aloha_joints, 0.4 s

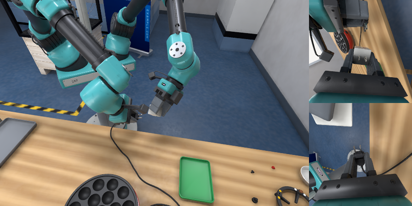R joints -15 50 88 18 44 -51, 651 -14 96, -6 53 -85, 80 -48 -36, 22. L joints -9 46 82 35 40 -13, 715 62 156, 20 -69 -70, 1 71 -70, 35. Camera 1034 -163 565, -60 39 -69, 50 86 5
[-0.156, 0.801, 1.439, 0.603, 0.707, -0.234, 0.37, -0.266, 0.870, 1.529, 0.315, 0.774, -0.896, 0.24]

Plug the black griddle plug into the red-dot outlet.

[-0.157, 0.801, 1.439, 0.603, 0.707, -0.234, 0.28, -0.246, 0.837, 1.537, 0.639, 0.749, -0.887, 0.15]
